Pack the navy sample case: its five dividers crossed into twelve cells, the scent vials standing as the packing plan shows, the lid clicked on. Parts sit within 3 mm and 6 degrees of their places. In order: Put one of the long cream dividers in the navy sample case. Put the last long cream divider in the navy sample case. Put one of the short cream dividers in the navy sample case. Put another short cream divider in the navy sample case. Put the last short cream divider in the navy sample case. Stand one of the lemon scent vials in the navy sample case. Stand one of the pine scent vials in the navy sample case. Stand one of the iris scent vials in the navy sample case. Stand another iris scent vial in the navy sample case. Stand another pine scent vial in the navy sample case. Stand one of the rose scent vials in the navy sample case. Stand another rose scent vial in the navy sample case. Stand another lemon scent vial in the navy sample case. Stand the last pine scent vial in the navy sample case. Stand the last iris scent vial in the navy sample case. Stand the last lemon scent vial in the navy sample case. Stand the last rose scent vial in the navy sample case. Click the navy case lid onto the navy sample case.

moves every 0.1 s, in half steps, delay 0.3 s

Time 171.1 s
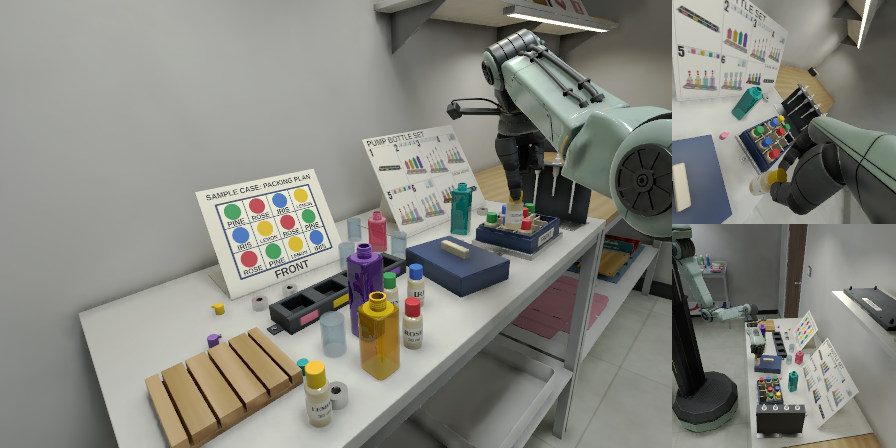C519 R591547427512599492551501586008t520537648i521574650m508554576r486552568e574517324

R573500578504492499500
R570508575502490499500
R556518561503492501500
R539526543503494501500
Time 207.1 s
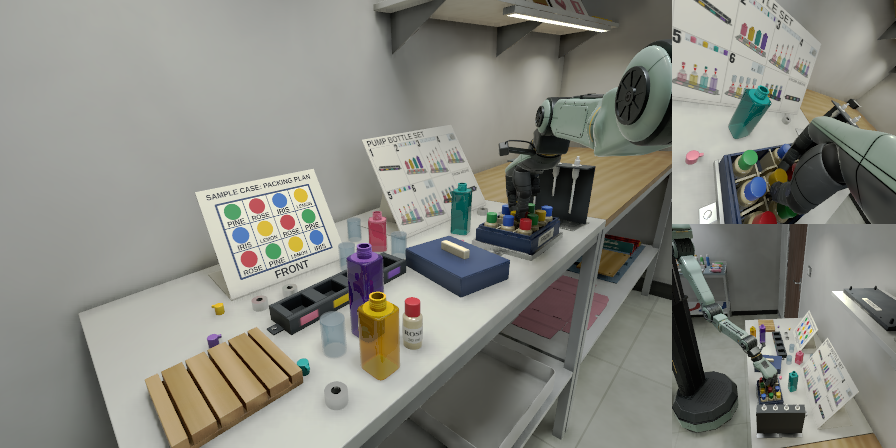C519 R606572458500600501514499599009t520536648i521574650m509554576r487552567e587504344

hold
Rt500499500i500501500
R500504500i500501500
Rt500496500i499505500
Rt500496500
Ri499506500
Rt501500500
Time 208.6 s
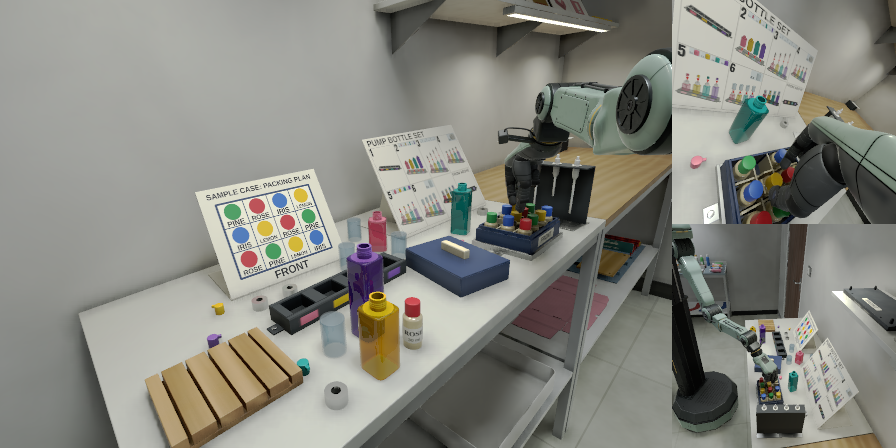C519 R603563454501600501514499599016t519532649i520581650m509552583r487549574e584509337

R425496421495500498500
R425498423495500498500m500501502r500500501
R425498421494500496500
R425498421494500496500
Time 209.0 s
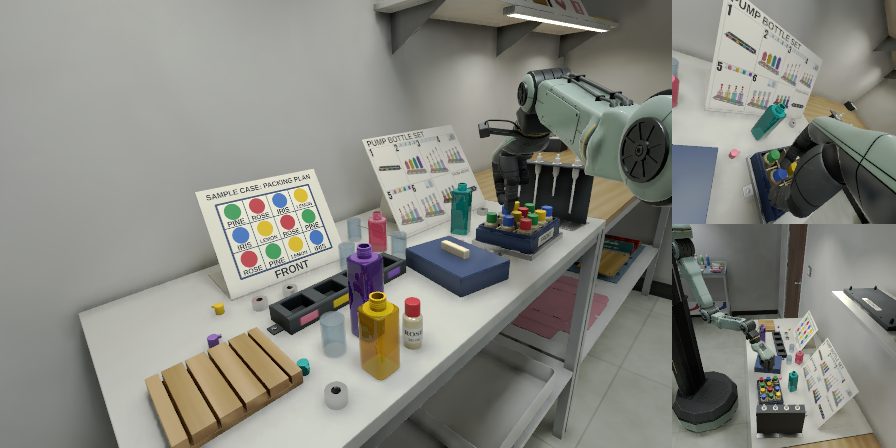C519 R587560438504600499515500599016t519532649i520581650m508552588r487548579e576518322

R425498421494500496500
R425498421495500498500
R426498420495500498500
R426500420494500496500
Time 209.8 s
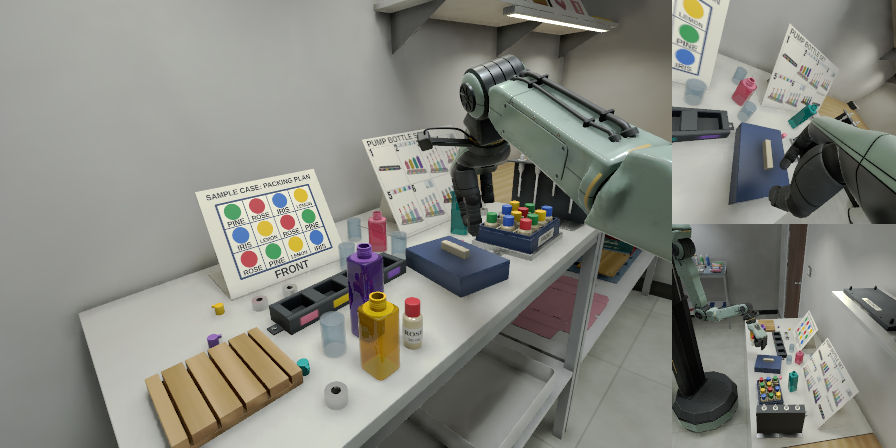C519 R553559401511599494515504599016t519532649i520581650m508552589r487548580e569525295

R426500420
R426502420495498498500
R434508424495498498500
R444516433495500498500
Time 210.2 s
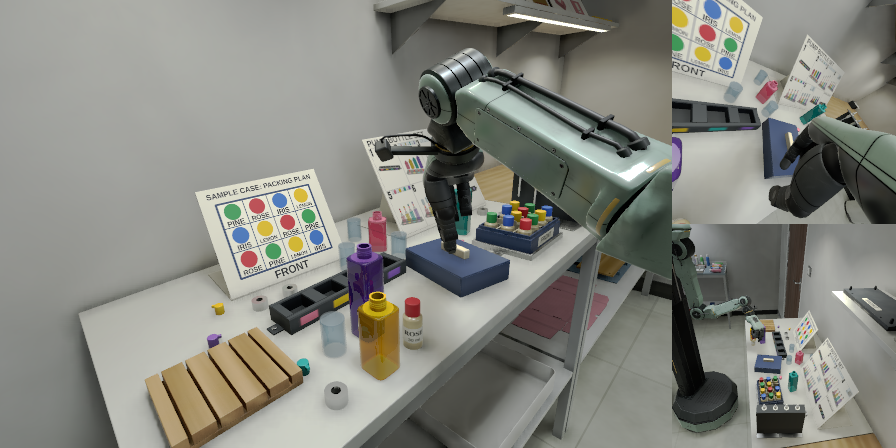C519 R537558383513599492516506599016t519532649i520581650m508552589r487548580e570526287

R463524450
R483532472496500499500
R498528490
R501514497
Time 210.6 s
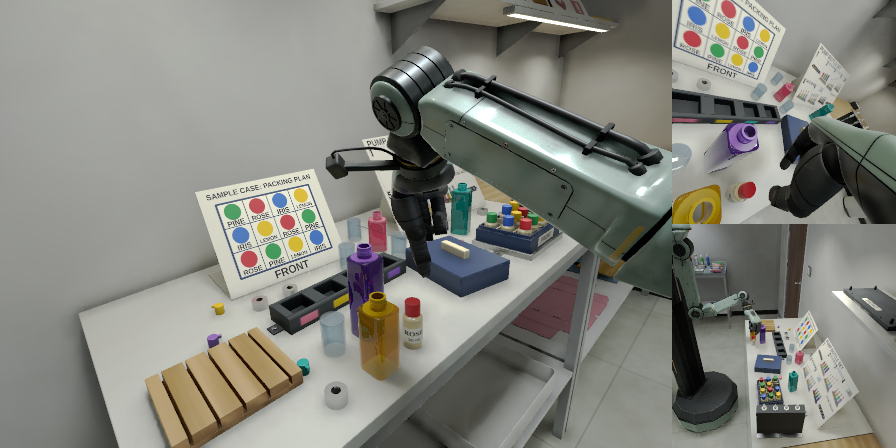C519 R525560370516598491515507599016t519532649i520581650m508552589r487548580e572526284

hold
hold
hold
R494510502t500497500i500503500
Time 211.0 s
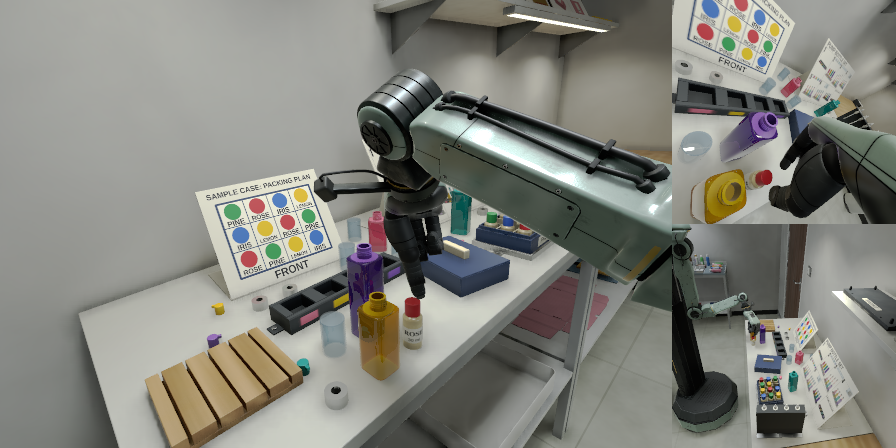C519 R525565367516598489516509598016t519532649i520581650m508552589r487548580e573526283

R489522504
R489526504t500498500
R494528502
R499526498
R503522497
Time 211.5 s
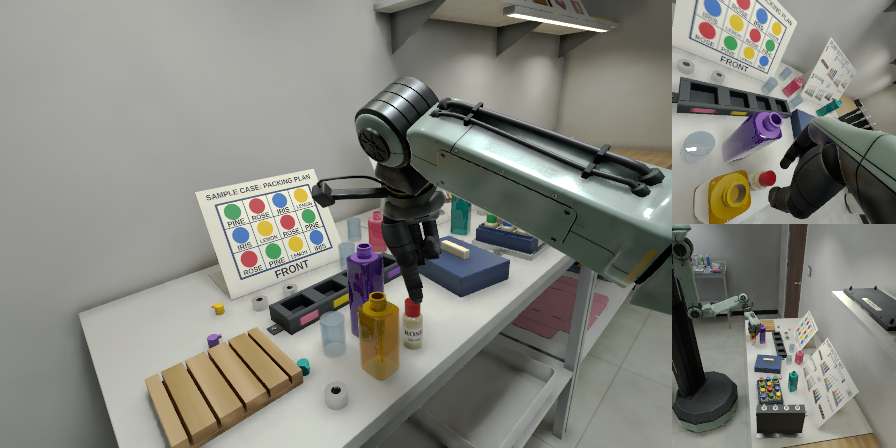C519 R523569368516598489516509598020t519529649i520583650m508552589r487548580e572526283

R501512497
R502504499
hold
R500500500
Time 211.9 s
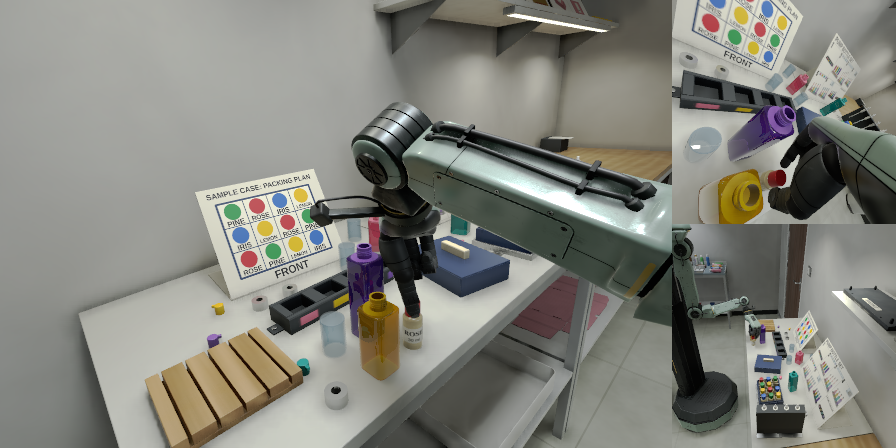C519 R523573367516598489516509598020t519529649i520583650m508552589r487548580e573526283

Rt500502500i500498500
Rt500506500i500495500
Ri500495500
Rt500505500i500494500
Rt500504500i501494500
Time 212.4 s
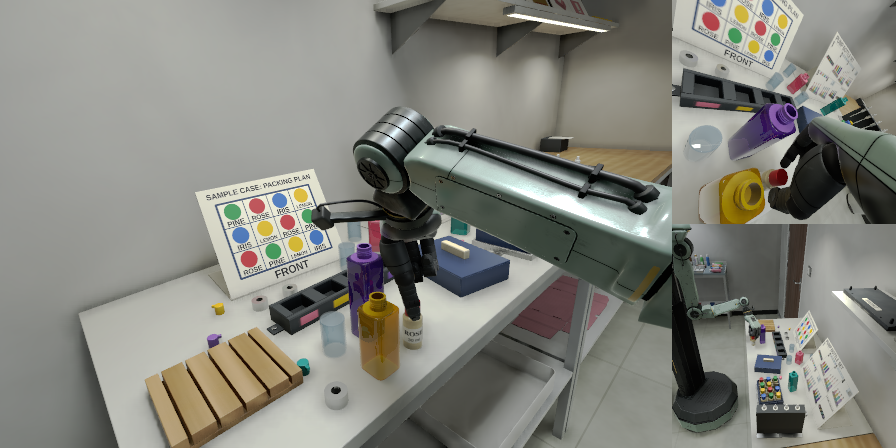C519 R523573367516598489516509598018t519530649i520582650m508552589r487548580e573526282

Rt500504500i501494500
Rt500501499i500497499
Rt501506498i501493498m500500498r500500498
Rt501511497i501489497m500499496r500500496
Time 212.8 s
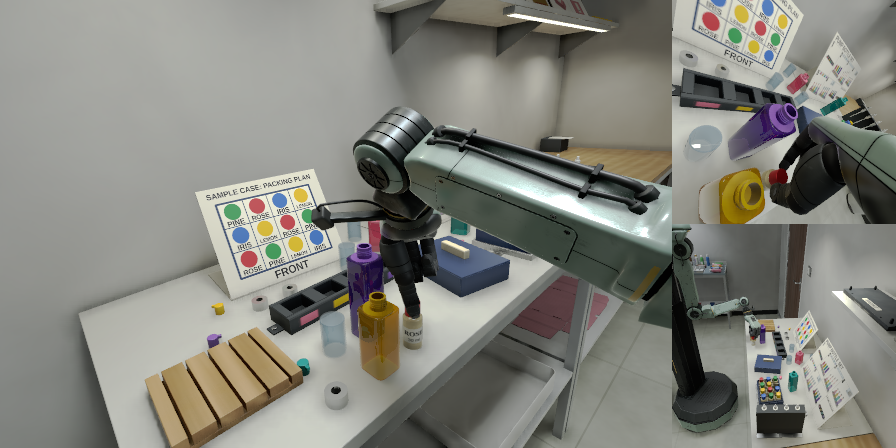C519 R523573367516598489516509598009t519536649i521576651m508552589r487548580e573526282

Rt501513496i502488496
R500496500t501513496i502488496m500500496r500500496
R500480500t501513497m500500496r500500497
R501464504m500500496r500500497
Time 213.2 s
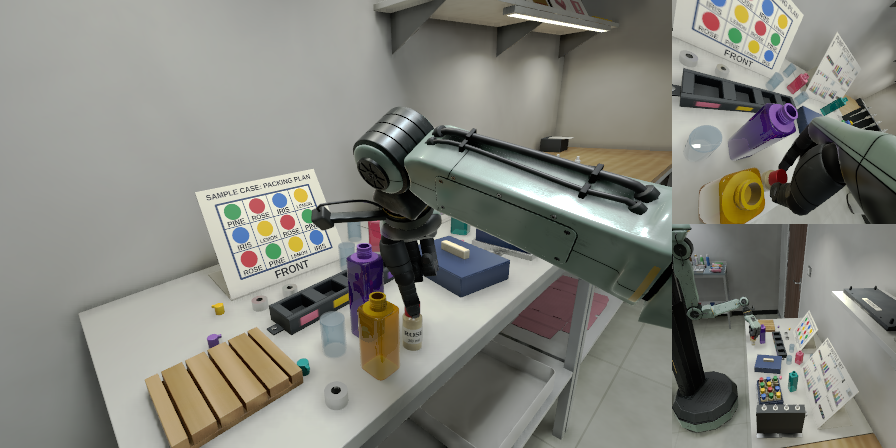C519 R523573367516598489516509598008t519536648i521574650m508552587r487548577e573526282

R511458517m500500496r500501497
R522458537
R538460558500498500500t502513497m500500496r500501497
R554464572499496498500
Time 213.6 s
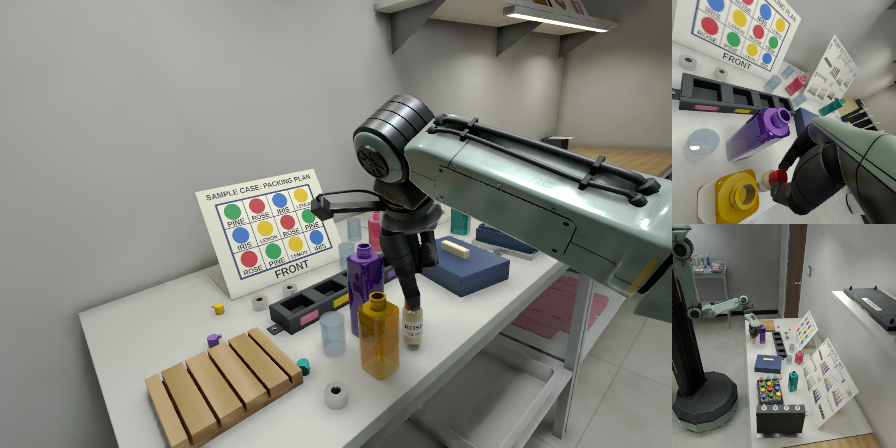C519 R523568368516598489515509598007t519537648i521574650m509552582r487548573e572526284

R560470578m500501497r500501497
R561472580500498500500
R562474577502496499500
R563476579502496499500m500501499r500502499
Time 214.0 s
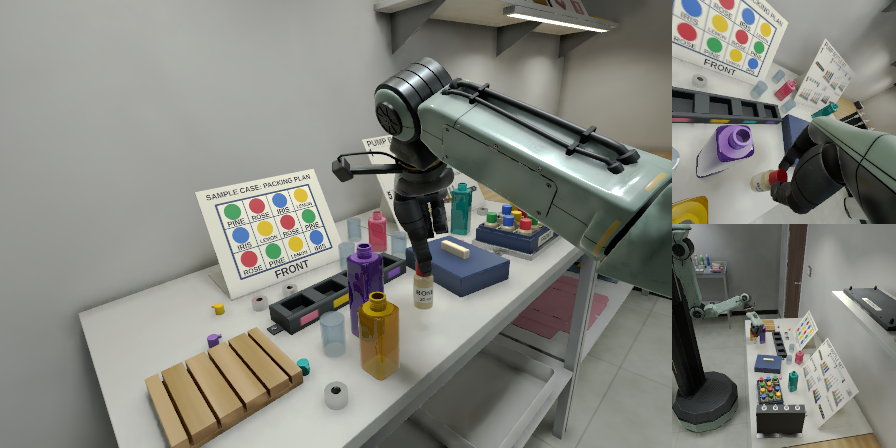C519 R533560382516598488514509599007t519537649i521575650m509552577r487550569e568525290

R563478579
R563478579502498499500
R563478579502496499500
R563480579502496499500
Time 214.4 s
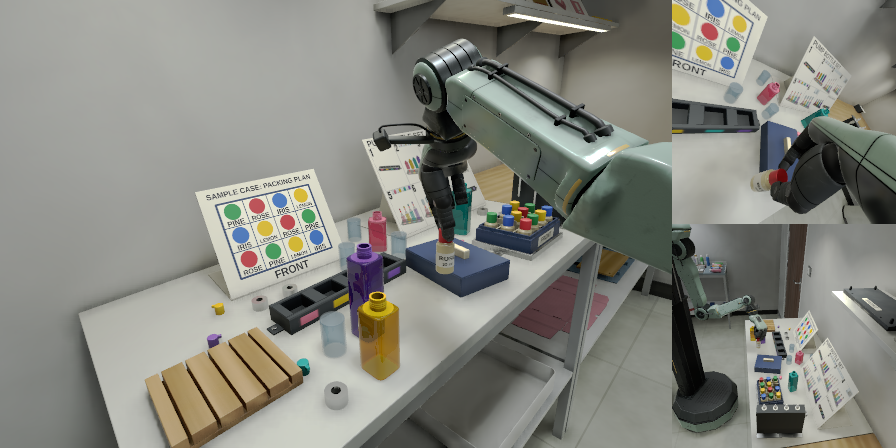C519 R547554399516598489511510599008t519537649i521575650m509554576r487551567e567524301

R563482579502496499500
R563484579
R563484581502498499500
R563486581502496499500
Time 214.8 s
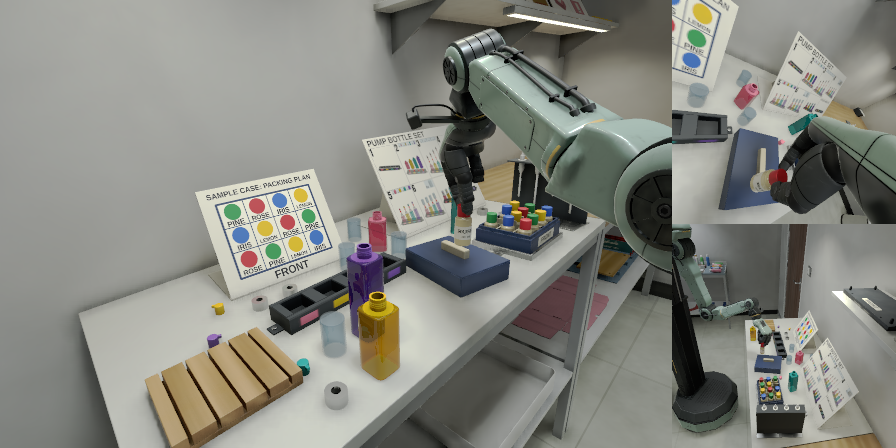C519 R561550417516598489509510599008t519537649i521575650m509554575r487552567e568520316

R563488581
R563488579502498499500
R563488579502496499500
R563492581
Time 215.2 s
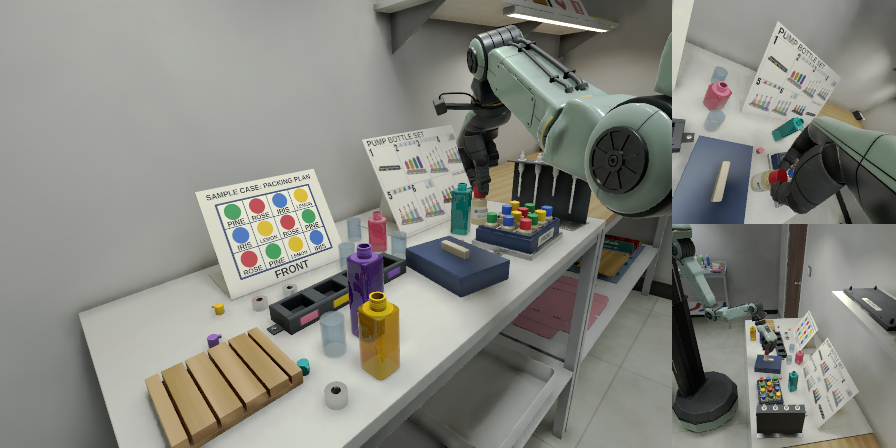C519 R575547435516598489506510599008t519537649i521575650m509554575r487552567e572513332

R563498581504498499500
R558504579504496499500
R546518562
R531530544503498501500
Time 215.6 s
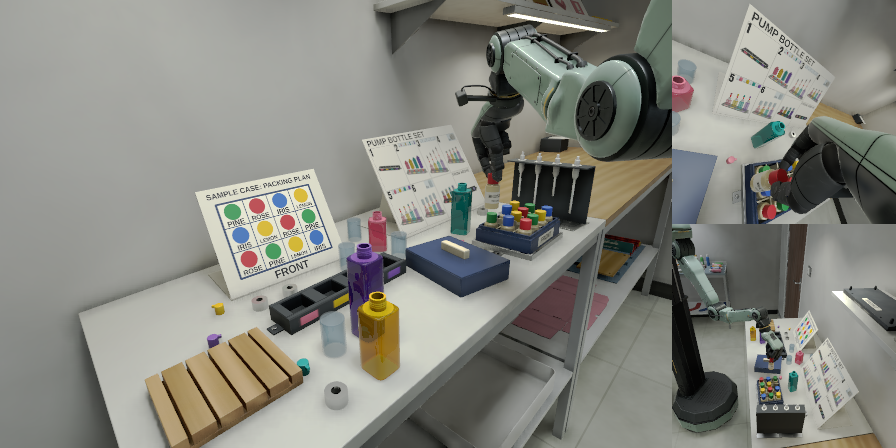C519 R591545455517598489504510599008t519537649i521575650m509554575r487552567e578503347

R512540521
R502540506
R497528499
hold
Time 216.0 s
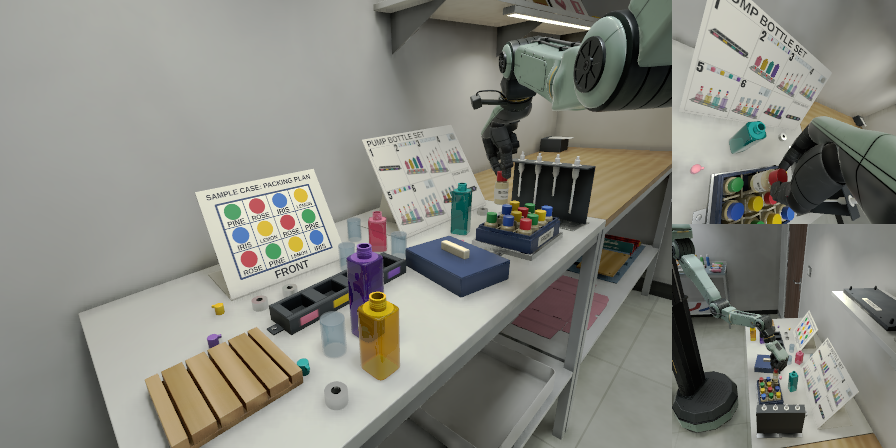C519 R599550465517598490502510599008t519537649i521575650m509554575r487552567e583494356

R497500499502500499500
hold
R498502501
R498510501501500497500t503512497
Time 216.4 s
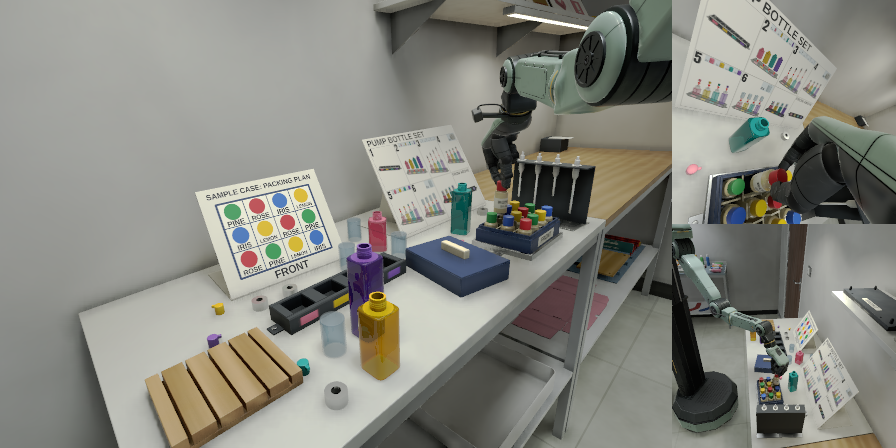C519 R599554466517598491502509600008t519537649i521575650m509554575r487552567e582495355

R498520501505500496500
R500538500
R500552500
R500556500
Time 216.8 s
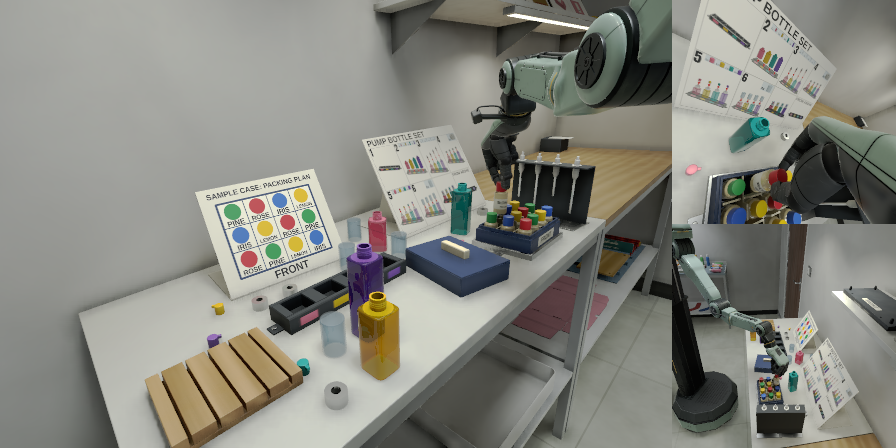C519 R599556466518598492502508600008t520537649i521575650m509554575r487552567e582496355

R500554500
R500544500
R499530498
R499514498
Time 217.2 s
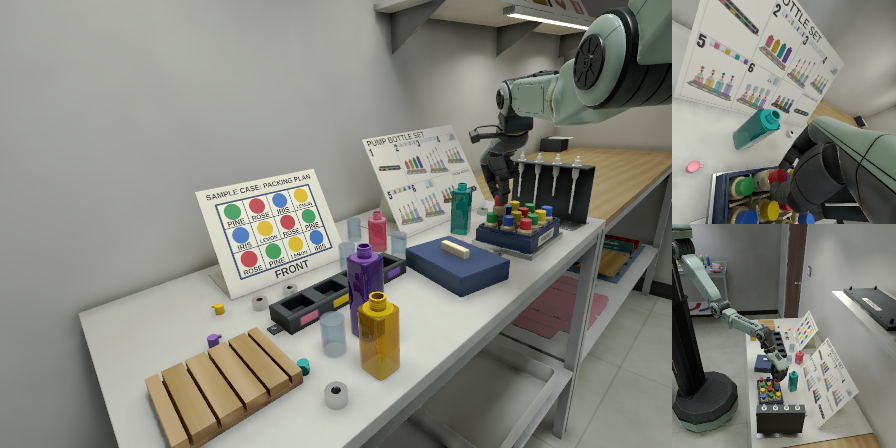C519 R599569466519598493502507600008t520537649i521575650m509554575r487552567e582494356

hold
hold
hold
R500504500t501509498i501491498
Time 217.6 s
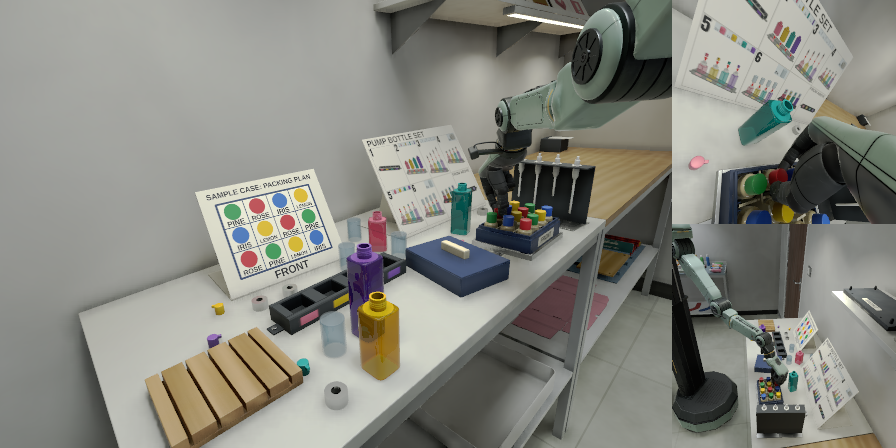C519 R599572466519598493502507600008t520537649i521575650m509554575r487552567e582494357

Rt500503499i500497499
Rt500499500i500501500
hold
Rt500499500
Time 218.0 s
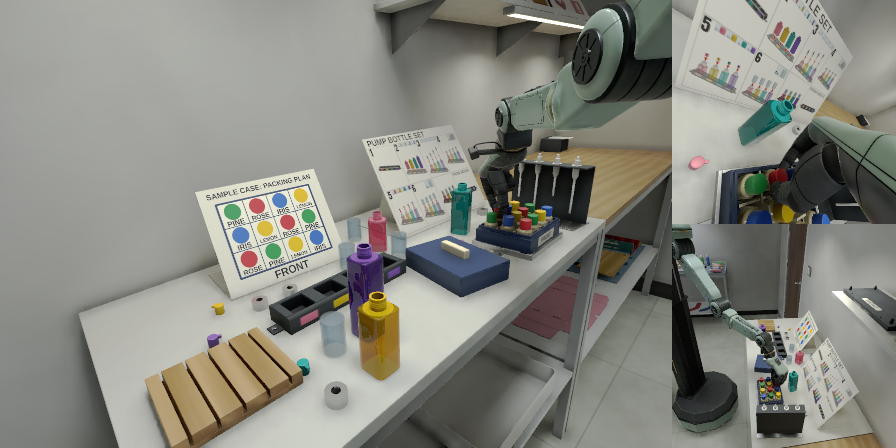C519 R599572466519598493502506600009t520537649i521575650m509554575r487552567e582494357

Ri500501500
Rt501497500i500503500
Rt501496500i500504500
Ri499502500m500499502r500499502
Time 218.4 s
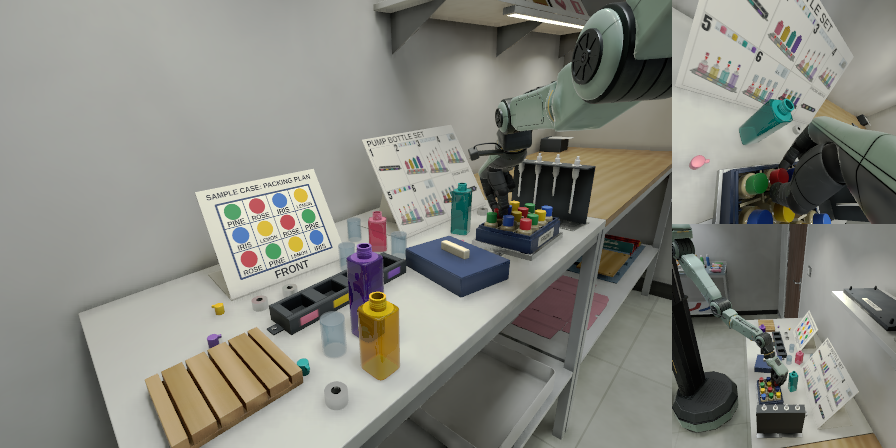C519 R599573466519598493502507600012t520535649i521577650m509554575r487552567e582494357

Rt499499500m500499507r500498506
R500496500m500498509r500499506
R500482500m499500505r500499506
R500468500m499500503r500499506
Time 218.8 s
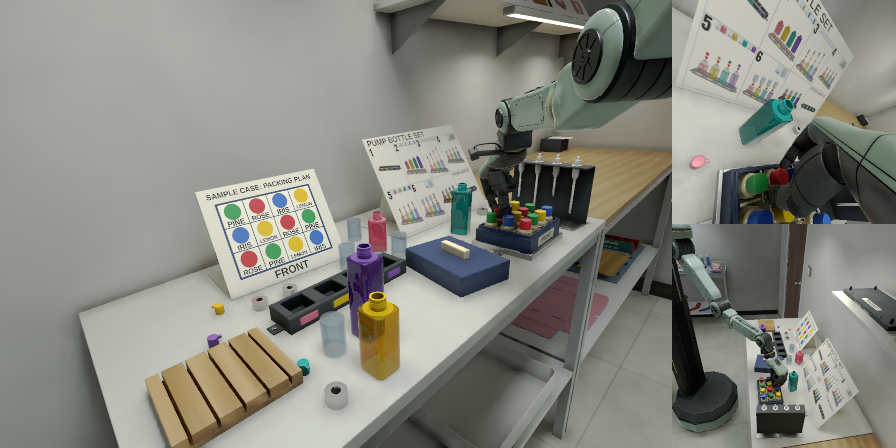C519 R599573466519598493502507600016t520532649i520580650m509553578r487551570e582494357

R500462500m500500503r500498505
R500464500m500500503r500499504
R500478500m500500503
Rm500500503
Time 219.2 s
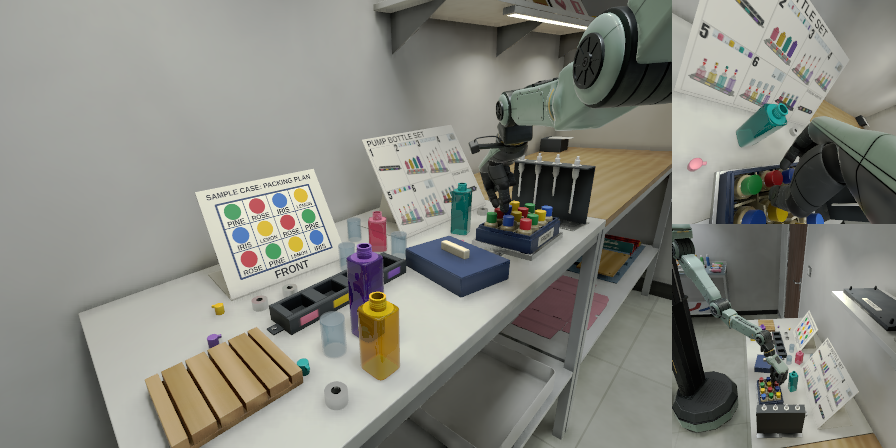C519 R599567466519598493502506600015t520532649i520580650m508552585r487549578e582495355

hold
R500500500m500501502
Ri500501500
Rt500495501i500507501m499500505
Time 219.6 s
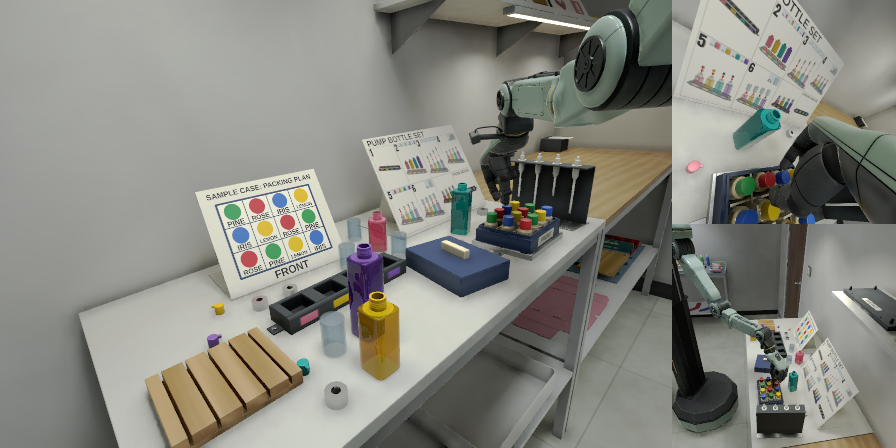C519 R599564466519598493502507600015t520532649i520580650m508552589r487549580e582496355

Rt499482502i499521502m498506526
Rt500468501i506533501m497533551
Rt501467499i506534498m500560550
Rt501473497i508522497m501558530
Rt500485497i506511498m502540508
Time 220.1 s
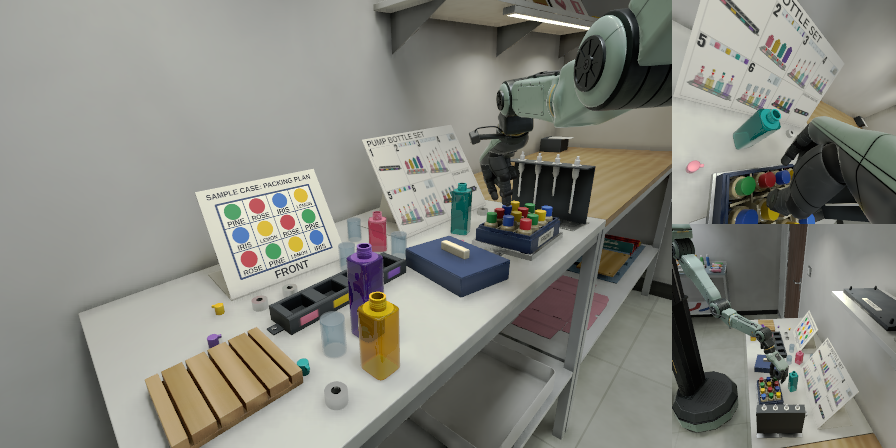C519 R599564466519598493502507600064t519507651i523609652m506571633r487549580e582496355

Rm502519500
hold
R499500498t500502501i500496501m500498500
R493496492500506500500t500506501i500492501m500492500
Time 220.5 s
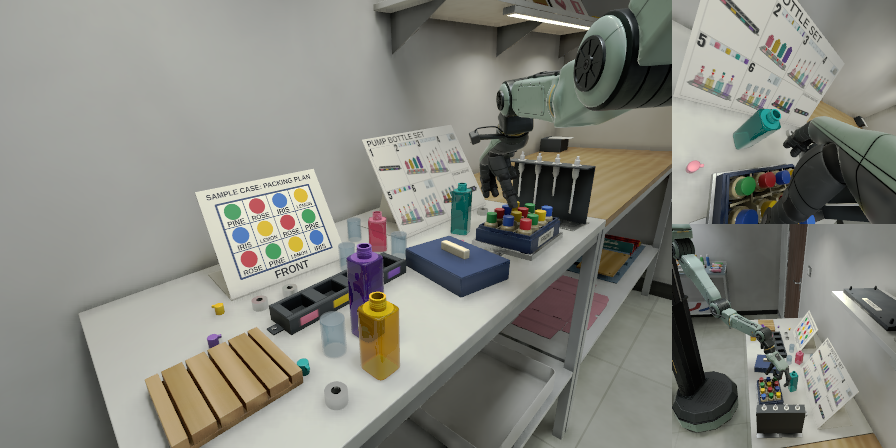C519 R599564466519598493502507600116t520487648i530625649m508623650r487549580e582496355

R485492482500514500500t500509501i500490501m500489500
R473492472500524500500t500510501i500490500m500489500
R466490464502530499500t500509500i500490500m500490500
R460492459501534497500i500490500m500490500
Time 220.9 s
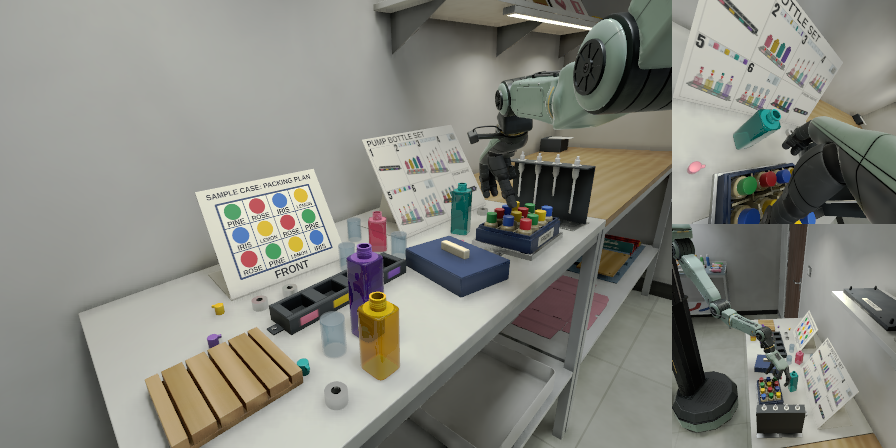C519 R597564464518598492507507600106t519492648i530617650m508617650r487549580e580498352

R455496457501534497500t500503498i500490500m500490500
R451498458501534497500t500503499i500490500m500489500
R450498461499536498500t500507500i500489500m500489500
R450498461499536498500t500509500i500489500m500489500
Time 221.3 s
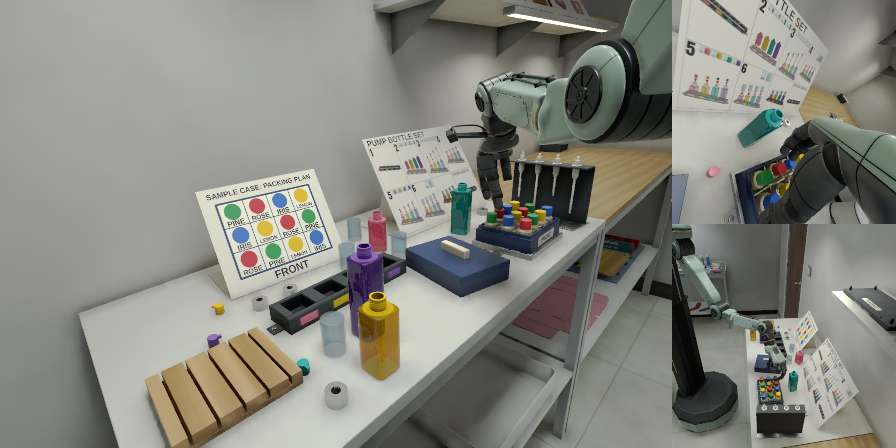C519 R587562454516598490534504594081t520502649i530602650m508602650r487549580e574505345

R449502459499534498500t500510500i500489500m500489500
R449502459499534498500t500511500i500495500m500495500
R449502459499534498500t500511500i500495500m500496500
R449504459499534496500t500511500
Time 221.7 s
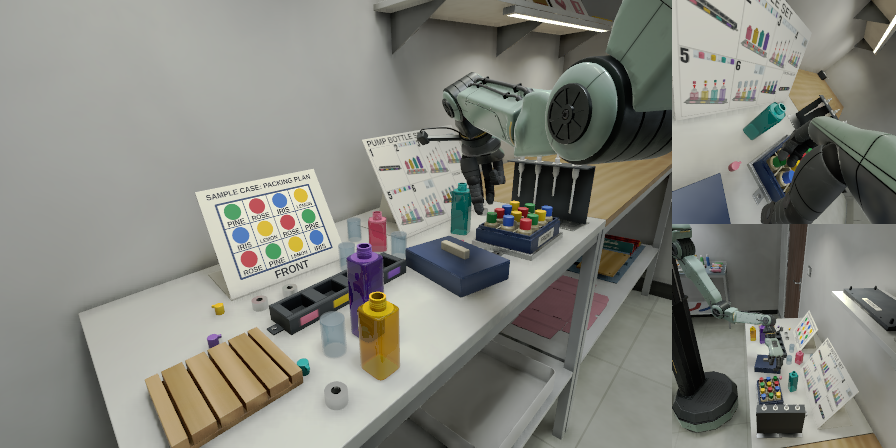C519 R576562445514598487558503581056t520513649i530588650m508588650r487549580e566508340

R449504459499536496500t500500499i500498500m500499500
R449504459499536498500t500503499i500497499m500497499r500500499
R452508460499534498500t500501500i501500500m500499500r500499500
R459512464497528499500t500505500i500501500
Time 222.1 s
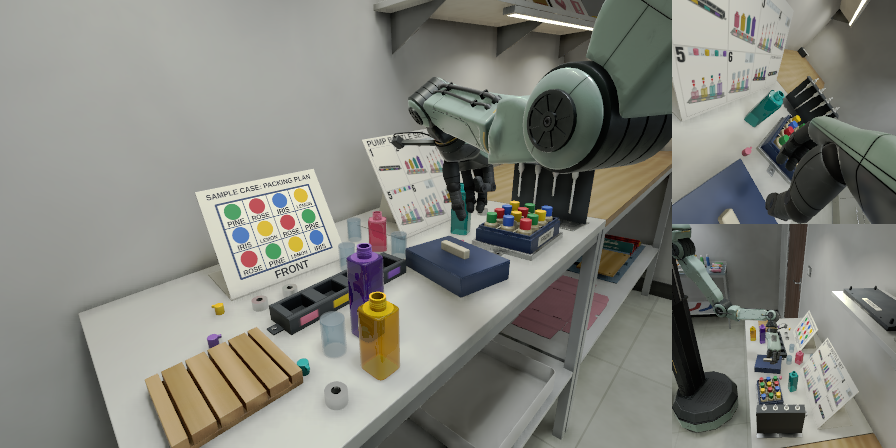C519 R565562436512598484578501563045t519522648i530584650m508586650r487549580e559508339

R468518469497522499500t500500501i500501500r500500501
R482526479497514499500t500505500i500498500m500498500r500501499
R496530489t500501500i500501500m500501500r500501500
R501520496t500502500i500501500m500501500
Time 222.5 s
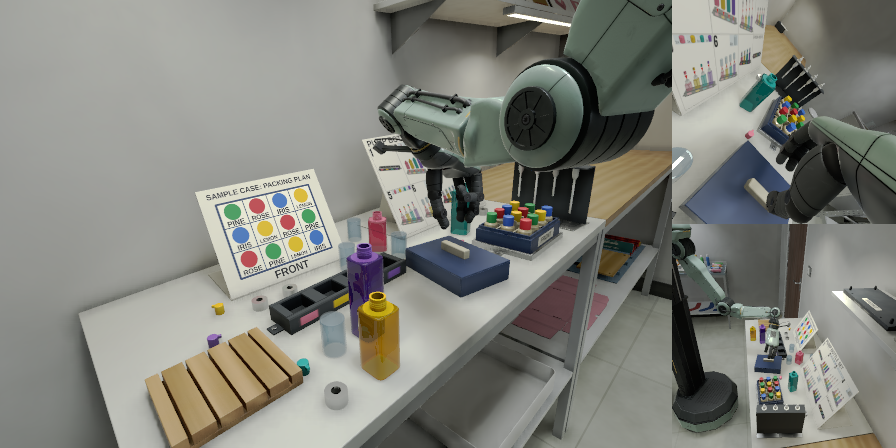C519 R557566428510598482589500546041t520524649i531584650m508584650r487548580e554507339

R499508498500500500500t500501500r500500501
R500500500
hold
R500502500
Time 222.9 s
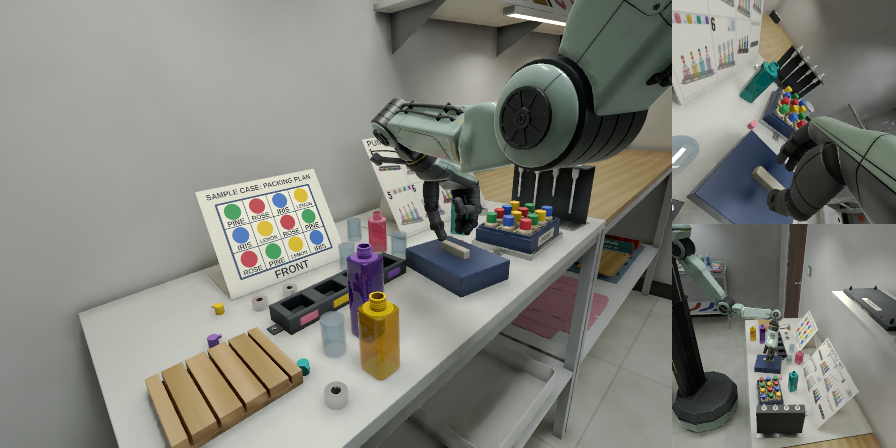C519 R557569427510598481589500545039t520527649i531585650m508585650r487549580e554507339

R502518499
R506534498501502502500
R506538494
R504532494
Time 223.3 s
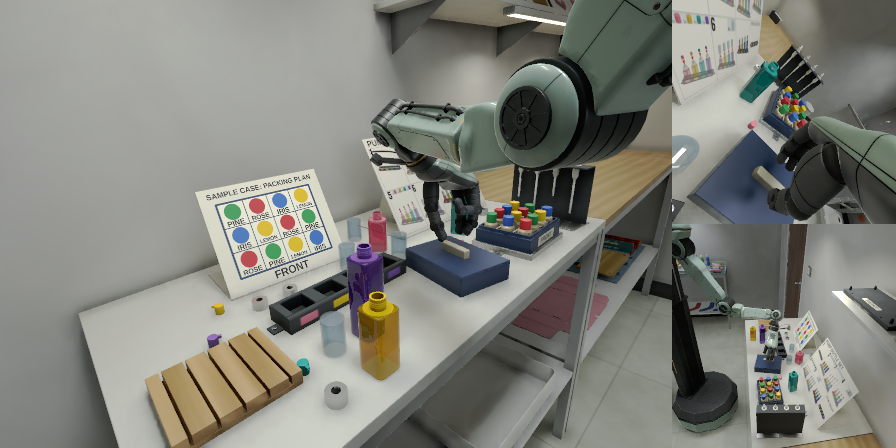C519 R557571427510598481589500545039t520528649i531585650m508585650r487549580e554507339

R501520497
R499506498
hold
hold
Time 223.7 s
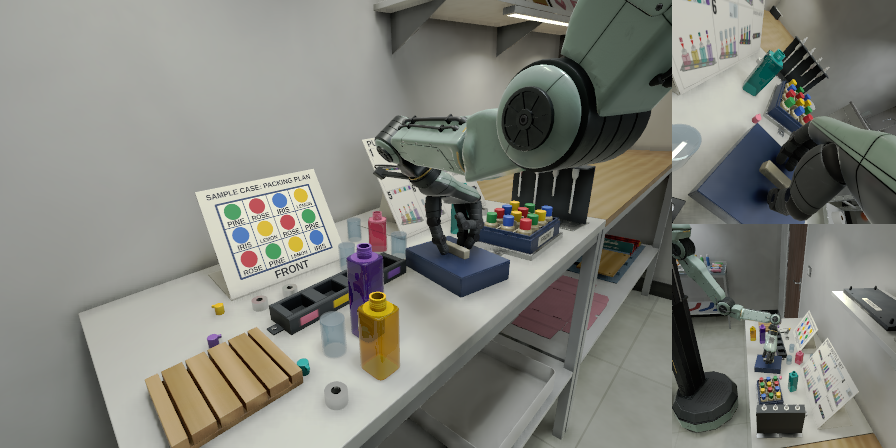C519 R558578426509598482590500544038t520528649i530585650m508585650r487549580e554507339

Rt500502500i500499500m500498500
Rt500505500i500495500m500495500
hold
Rt499504500i500495500m500495500
Rt499504500i500495500m500495500
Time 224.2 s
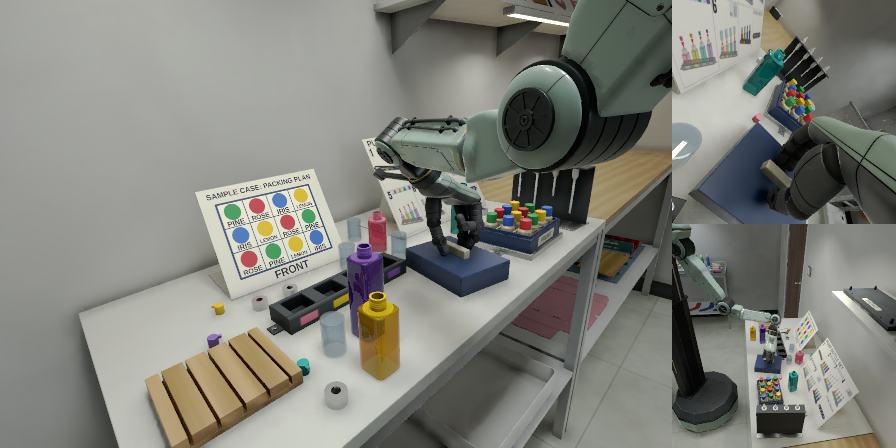C519 R558578426509598482590500544033t520531649i531583650m508582650r487549580e554507338

R500502500t500504500i500495500m500495500
Rt500504500i500494500m500495500
Rt500504500i500494500m500495500
Rt500504500i500494500m500495500
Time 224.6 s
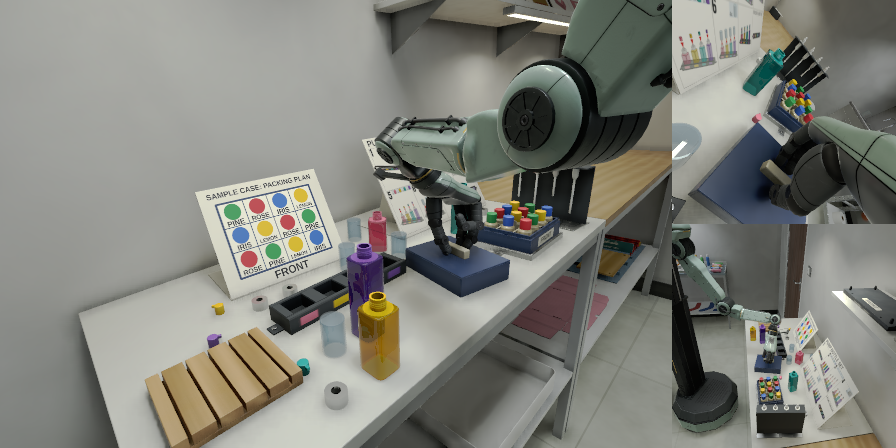C519 R558577426509598482590500544024t519535649i531579650m508576650r487549580e554507338

Rt500504500i500493499m500495500
Rt500499500i500493499m500499500
Rt500499500i500494500
Rt500506498i500498499m500497498r500500499
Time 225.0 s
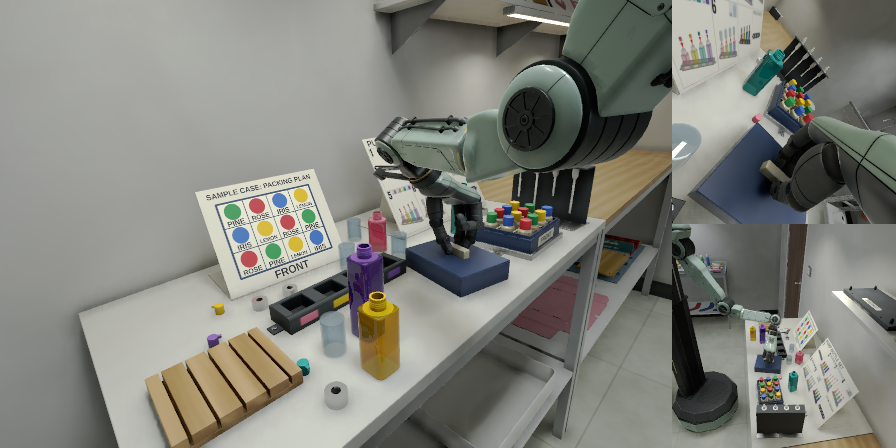C519 R558577426509598482590500544014t519539649i531571650m508571650r487549580e554507338

Rt501515496i499497498m499493497r500500497
Rt502521494i498494497m499491497r500500496
Rt502521493i498492497m499491496r500500496
R502498499r500500497
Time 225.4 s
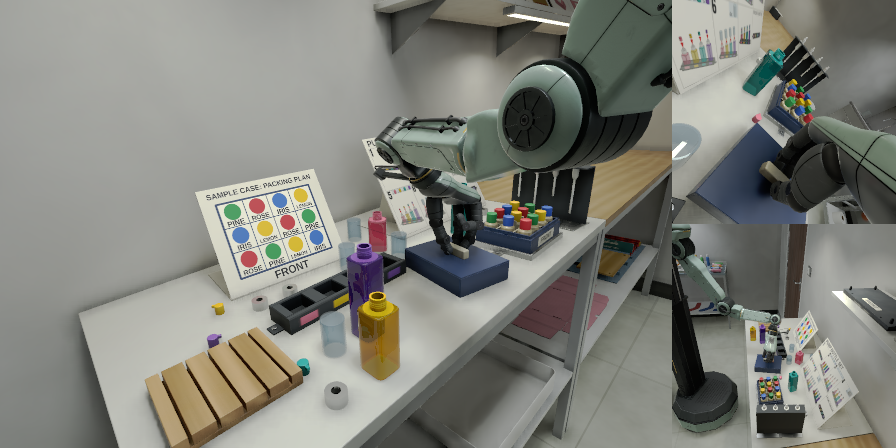C519 R558578426509598482590500544012t519539649i531570650m508570649r487549578e554507338

R502480499t502519494r500500497
R503458501500498500500r500500497
R510442509500488500500
R518438515499476498500i499491497r500501497
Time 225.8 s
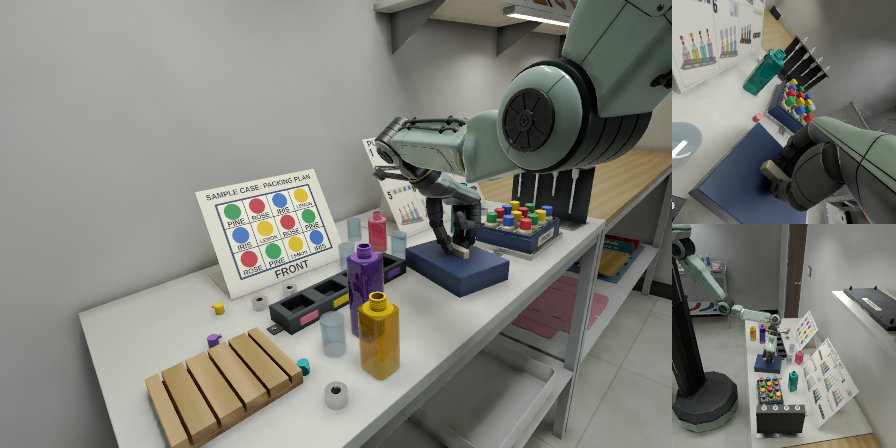C519 R558575426509598482589500545011t519540648i530570650m508570650r487549574e555508338

R525444521499468498500
R530454523500464500500r500501497
R530464523500462500500
R530466523500462500500r500501498
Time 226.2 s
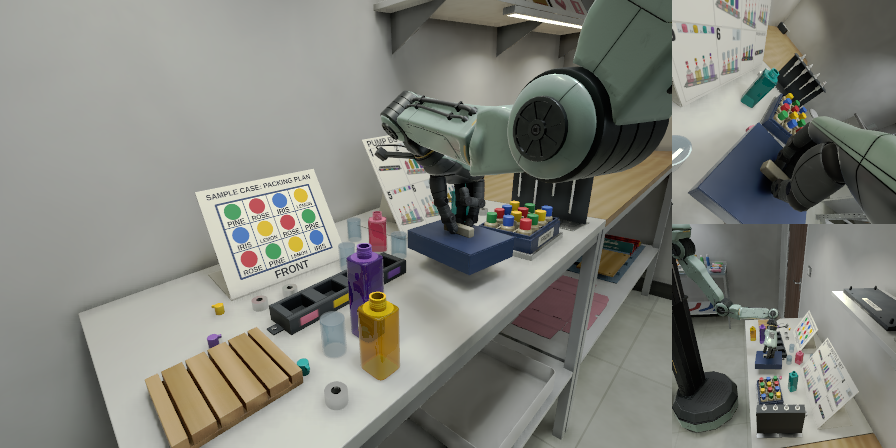C519 R562563429512598483581500559011t519540648i531570650m508570650r487550571e557510335

R529466521500462500500
R529468521502462499500
R532472523502464499500
R534476524500464500500
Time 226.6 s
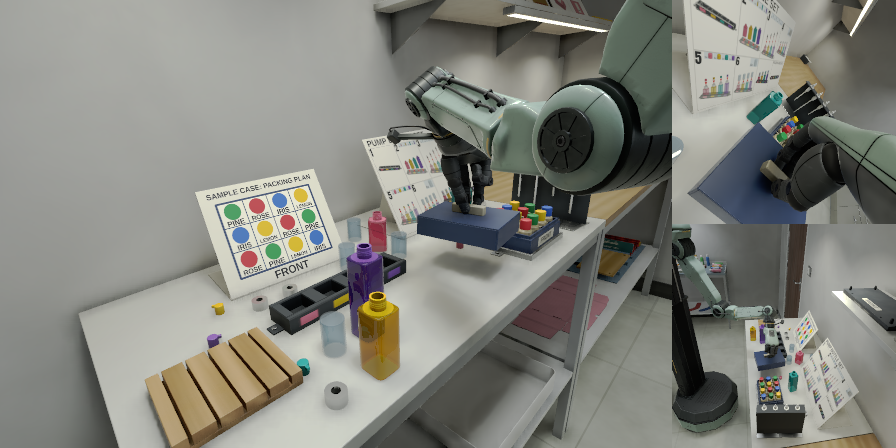C519 R569555435517598488558500582011t519540648i531570650m508570650r487551568e562512332

R537480525500462500500
R539484524500462500500
R540488522503462501500
R540488524503462501500
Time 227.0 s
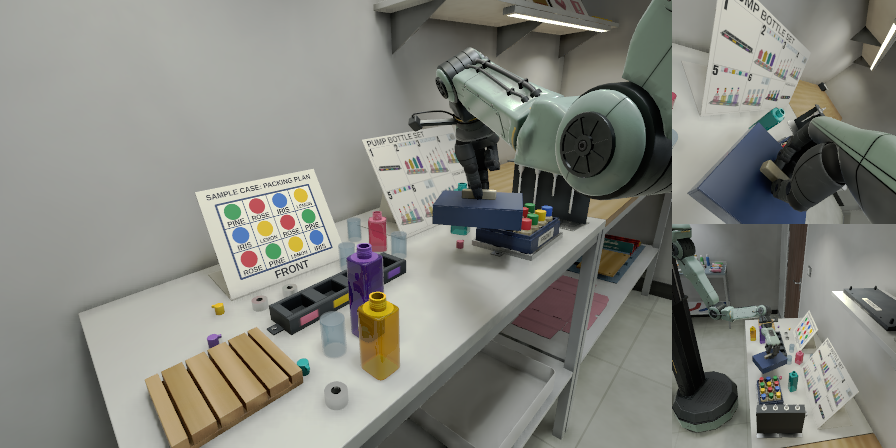C519 R577550441520598493532500595011t519540648i531570650m508570650r487551568e567513331

R540490524500462500500
R541490526500462500500
R541492526501464502500
R543490525501464502500
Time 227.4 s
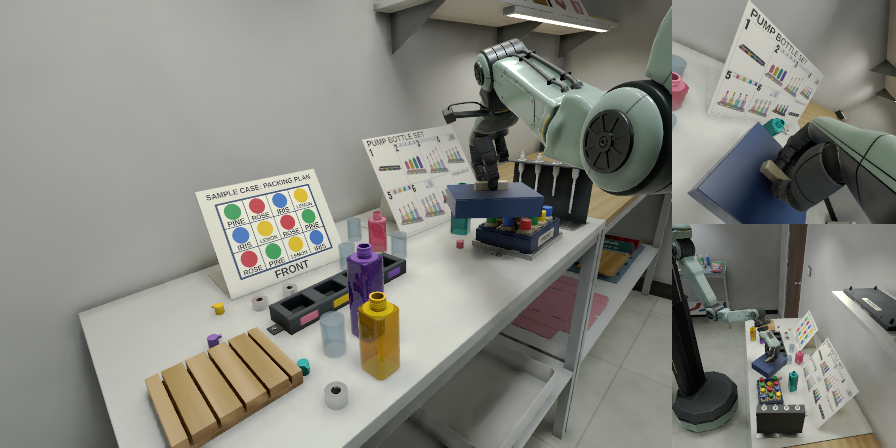C519 R585548445521598498506500600011t519540648i531570650m508570650r487551568e574513333

R542492523501462502500
R542492523501462502500
R542492523500462500500
R541494526500462500500
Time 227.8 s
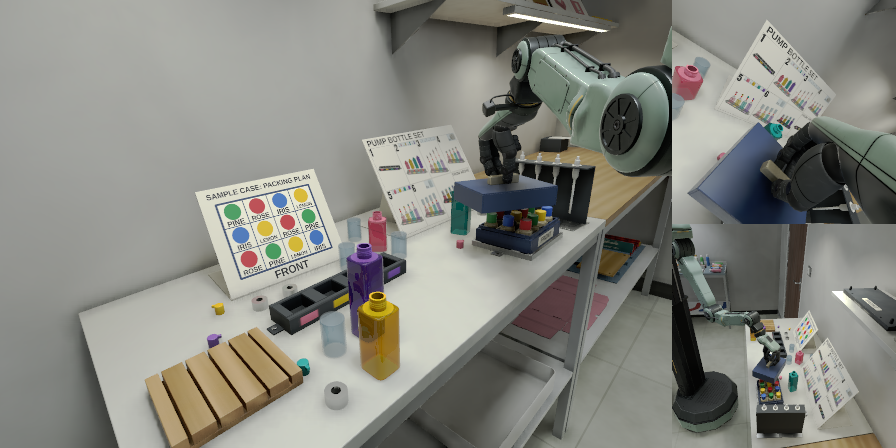C519 R595546452520598505474500597011t519540648i531570650m508570650r487551568e581509338

R541498526501462502500
R540504524501464502500
R535514519500470500500
R526524514500478500500
